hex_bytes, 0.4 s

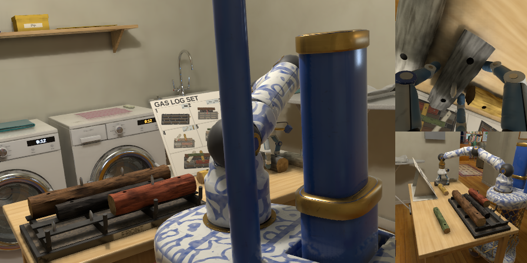R 201 422 1460, 0 100 0, -85 0 -53, 87, tips 0 -52 146, 45 26 146, -45 26 147. Base. Camera 452, -2 20 98, 100 9 0

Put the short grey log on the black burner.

80080080080080080091680087D8017937C080186D7C0801800800800
